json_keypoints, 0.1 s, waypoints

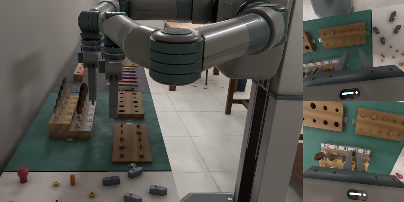R 586 41 122, -1 0 -100, -1 100 0, 11. L 508 224 139, 0 0 -100, -1 100 0, 40. Base. Camera 489 1169 522, -10 -93 -34, -100 8 5
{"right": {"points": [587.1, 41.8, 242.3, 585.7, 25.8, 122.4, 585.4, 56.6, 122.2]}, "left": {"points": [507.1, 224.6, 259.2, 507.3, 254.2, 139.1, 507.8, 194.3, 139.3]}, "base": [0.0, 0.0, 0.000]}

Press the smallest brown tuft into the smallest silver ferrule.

{"right": {"points": [619.2, 95.3, 241.2, 619.0, 85.4, 121.2, 619.0, 105.4, 121.2]}, "left": {"points": [486.3, 242.5, 257.4, 486.6, 272.7, 137.5, 486.7, 212.8, 137.4]}, "base": [-0.4, 0.5, 0.000]}
